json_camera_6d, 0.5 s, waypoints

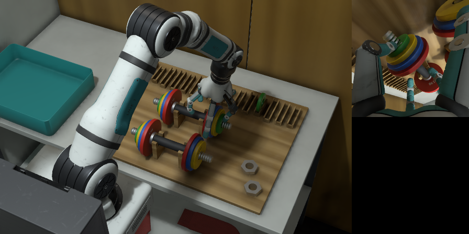R 107 -21 1708, -17 64 75, -88 -44 18, 95, tips 0 -58 146, 113 -37 129, 32 44 147, -32 44 147, -112 -37 130. Base. Camera 1354, -3 -69 -73
{"arm": {"position": [0.107, -0.021, 1.708], "rotation": [-0.447, 0.625, -0.640, -0.878, -0.443, 0.181], "gripper": 0.095, "thumb": [0.000, -0.058, 0.146], "index": [0.113, -0.037, 0.129], "middle": [0.032, 0.044, 0.147], "ring": [-0.032, 0.044, 0.147], "little": [-0.112, -0.037, 0.130]}, "base": [0.000, 0.000, 0.000]}

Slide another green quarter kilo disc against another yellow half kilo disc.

{"arm": {"position": [0.114, -0.039, 1.684], "rotation": [-0.454, 0.646, -0.614, -0.877, -0.444, 0.181], "gripper": 0.089, "thumb": [0.000, -0.048, 0.146], "index": [0.112, -0.037, 0.130], "middle": [0.032, 0.044, 0.147], "ring": [-0.032, 0.043, 0.147], "little": [-0.114, -0.037, 0.128]}, "base": [0.000, 0.000, 0.000]}
